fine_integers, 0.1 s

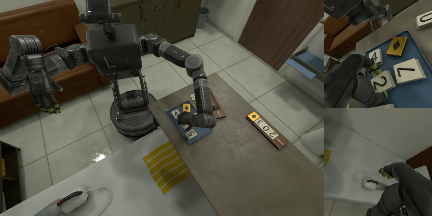R 437 -254 308, 0 0 -100, 100 0 0, 96, tips 15 -12 123, 21 106 124, 4 106 125, -13 107 122, -28 104 102. L 543 321 22, 0 1 -100, 86 52 0, 40, tips 15 -19 124, 24 -74 125, 6 -74 125, -10 -40 65, -21 -39 58. Base. Camera 918 94 849, -52 12 -84, 23 97 -1
43671,-25368,30816,-22192,-22195,23,9600,1497,-1203,12307,2111,10564,12424,396,10632,12533,-1253,10667,12163,-2814,10435,10223,54286,32079,2171,-15396,-27332,-52,3989,1479,-1892,12429,2352,-7355,12543,646,-7407,12533,-999,-4019,6496,-2137,-3931,5806,0,0,0

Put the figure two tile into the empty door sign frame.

43650,-25364,30828,-22189,-22194,16,9600,1492,-1200,12307,2113,10562,12425,393,10631,12533,-1256,10666,12164,-2816,10434,10224,54306,32100,3448,-15396,-27333,-50,2489,1579,-3302,12156,2294,-6739,12389,639,-6891,12374,-999,-4019,6196,-2037,-4031,5506,0,-10,-2
